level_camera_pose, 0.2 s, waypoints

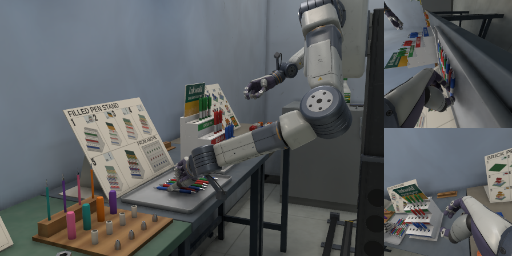R 266 149 1664, -39 57 -73, -85 8 51, 30, tips 15 24 124, 24 69 126, 7 69 125, -10 40 66, -22 39 60. L -62 380 1125, -75 57 32, -39 0 -92, 6, tips 15 -32 124, 15 -62 126, 6 -43 74, -10 -41 66, -21 -40 59. Base. Camera 1221, 0 17 99, 100 1 0
R567537666461557427415508551030t500500500i500500500m500500500r500500500l500500500 L485595531425557532461500408006t500500500i500500500m500500500r500500500l500500500 B500500500

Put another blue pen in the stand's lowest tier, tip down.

R567537666461557427415508551031t500499501 L484597530425557532460500408000t500495500i501505500m500500501r499500500l499500500
